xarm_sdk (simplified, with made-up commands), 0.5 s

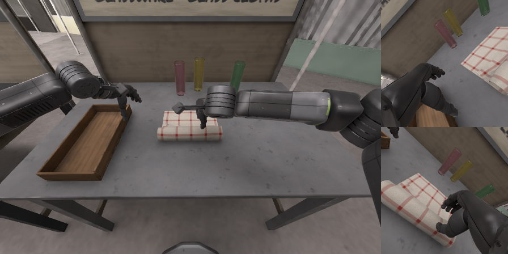R 566 -42 99, 14 1 -99, 98 12 14, 38, tips 15 21 124, 21 73 125, 4 73 125, -13 74 121, -28 76 109. L 613 238 125, 12 -3 -99, -96 25 -12, 94, tips 15 8 124, 21 -100 126, 4 -101 126, -13 -101 122, -28 -100 104. Base. Head 0 36. Camera 160 1 472, 71 0 -71, 0 -100 0
right.set_servo_cartesian([565.9, -41.8, 98.6, 171.7, 0.5, 96.8])
right.set_gripper_position(333)
right.move_thumb(15.0, 20.5, 124.2)
right.move_index(21.0, 73.2, 125.4)
right.move_middle(4.0, 72.9, 125.1)
right.move_ring(-12.9, 73.9, 121.2)
right.move_little(-27.8, 76.0, 108.8)
left.set_servo_cartesian([613.4, 238.0, 124.7, -173.0, 0.0, -104.5])
left.set_gripper_position(830)
left.move_thumb(14.5, 8.0, 124.2)
left.move_index(21.0, -100.4, 126.0)
left.move_middle(3.8, -101.1, 125.6)
left.move_ring(-13.0, -101.3, 121.7)
left.move_little(-28.1, -100.3, 104.2)
base.move(0.0, 0.0, 0.0)
head.move(0.0, 36.0)

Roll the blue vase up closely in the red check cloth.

right.set_servo_cartesian([517.8, -9.1, 95.2, 167.4, 0.7, 93.7])
right.set_gripper_position(336)
right.move_thumb(15.0, 20.5, 124.0)
right.move_index(21.3, 73.8, 125.4)
right.move_middle(4.1, 72.5, 124.8)
right.move_ring(-12.9, 73.6, 121.7)
right.move_little(-27.7, 76.0, 108.8)
left.set_servo_cartesian([606.4, 259.1, 127.1, -172.0, -0.1, -104.8])
left.set_gripper_position(841)
left.move_thumb(14.6, 8.6, 124.4)
left.move_index(20.9, -102.1, 125.7)
left.move_middle(3.8, -101.9, 125.5)
left.move_ring(-12.9, -101.6, 121.6)
left.move_little(-28.0, -100.9, 103.8)
base.move(0.0, -0.1, 0.0)
